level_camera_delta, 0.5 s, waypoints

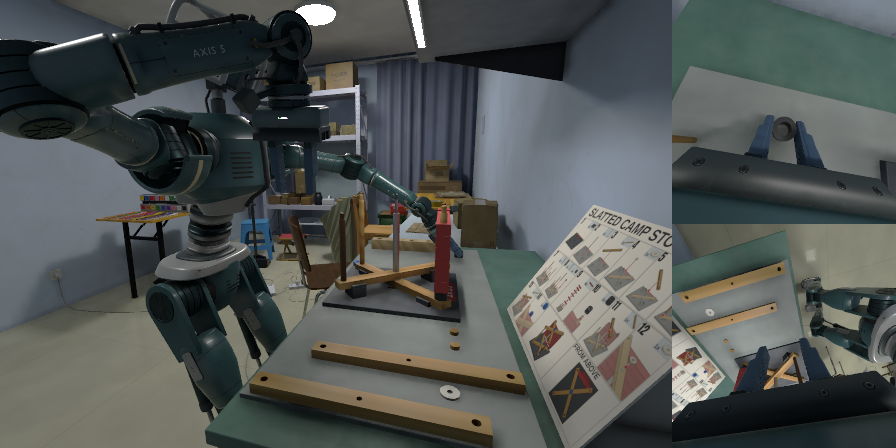R -67 39 531, 0 98 19, -94 -7 33, 43. L 426 333 1105, 61 77 -20, -31 0 -95, 29. Base. Camera 375, -1 19 98, 100 3 0

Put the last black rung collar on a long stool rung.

R500500500500574514500 L472406443500504500471 B500500500
